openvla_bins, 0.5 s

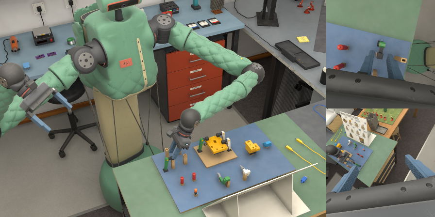R -364 30 1298, 71 68 19, -44 64 -63, 110. L 46 211 1741, -35 80 48, -37 -59 72, 30. Base. Camera 1395, -4 -76 -65

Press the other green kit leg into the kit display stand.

128 128 128 128 128 128 255 128 138 137 128 128 128 0 128 128 128
